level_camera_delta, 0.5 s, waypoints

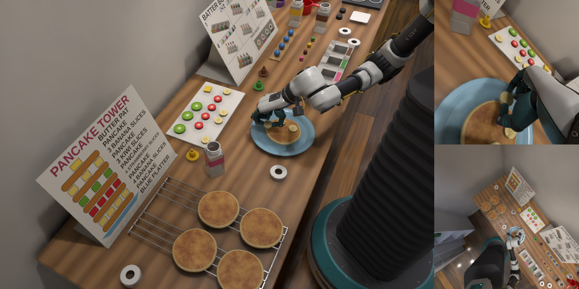R 130 857 775, -1 100 0, -97 -1 24, 13, tips 17 26 107, 17 64 108, 6 44 73, -10 40 64, -21 39 58. Base. Camera 1760, -3 77 63, 100 4 0

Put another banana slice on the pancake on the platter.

R520526499500506499499t500500499i500498499m500500500r500500500l500500501 B500500500
